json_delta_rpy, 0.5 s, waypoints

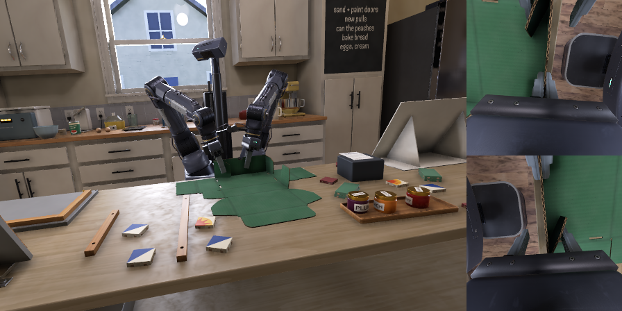R 428 -76 860, 3 26 -97, 100 1 3, 60. L 431 31 861, 4 -26 -97, -100 -1 -3, 3. Base. Camera 1424 -220 1142, -96 19 -22, 21 98 -6

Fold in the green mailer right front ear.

{"right": {"position": {"x": -10.2, "y": 17.0, "z": -0.3}, "rotation": {"roll": 0.4, "pitch": -0.1, "yaw": 0.2}}, "left": {"position": {"x": 0.2, "y": -0.1, "z": -0.4}, "rotation": {"roll": -0.2, "pitch": 0.2, "yaw": 0.5}, "grip": 0.00}}
